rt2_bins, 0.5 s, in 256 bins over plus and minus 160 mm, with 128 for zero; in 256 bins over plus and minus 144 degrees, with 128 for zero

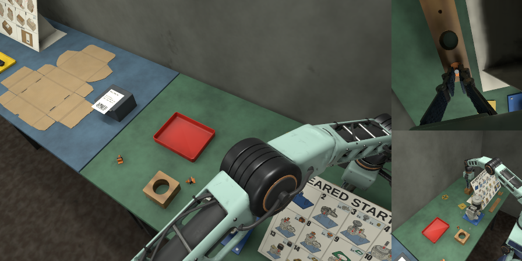R 651 -235 932, -1 0 -100, -100 -1 1, 11. Base. Camera 163 -159 1719, 45 42 -79, 58 -81 -10

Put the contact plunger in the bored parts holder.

0 128 128 128 128 128 128 210 128 128 128
